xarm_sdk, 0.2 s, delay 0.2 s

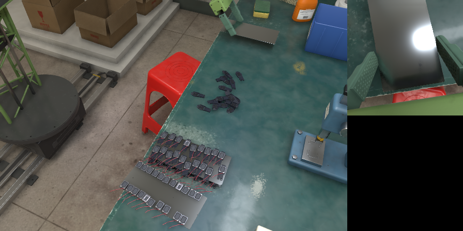R 1009 165 56, 61 -10 -79, -16 -99 0, 92. Base. Camera 1021 -875 695, -16 63 -76, 97 25 0
arm.set_servo_cartesian([1009.2, 164.8, 56.1, -179.7, -38.0, -9.6])
arm.set_gripper_position(749)
base.move(0.0, 0.0, 0.0)

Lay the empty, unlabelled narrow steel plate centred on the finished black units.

arm.set_servo_cartesian([1009.2, 164.8, 56.8, -179.7, -38.2, -9.6])
arm.set_gripper_position(652)
base.move(-4.0, -22.5, -0.1)
